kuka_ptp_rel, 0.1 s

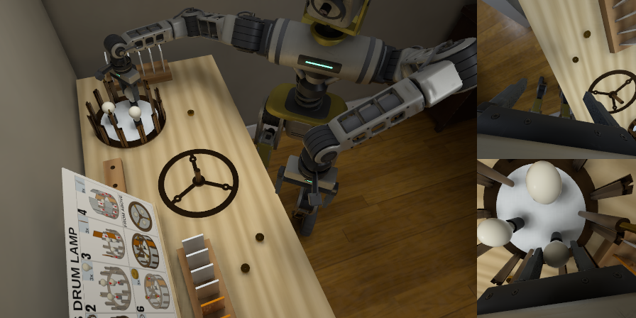R joints 123 131 -114 91 -111 93 163, 129 -641 86, 0 0 -100, -31 -95 0, 53. L joints 132 8 -135 93 -42 61 -126, 441 49 246, 0 0 -100, 0 -100 0, 110. Torso joints 459. Base. Camera 886 0 969, -56 -15 -81, -31 95 4

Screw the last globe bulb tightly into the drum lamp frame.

R: PTP_REL {A1 -0.98, A2 -0.15, A3 0.28, A4 0.27, A5 0.64, A6 -0.36, A7 -9.57}
L: PTP_REL {A1 0.02, A2 0.02, A3 -0.01, A4 0.05, A5 -0.01, A6 -0.02, A7 0.01}
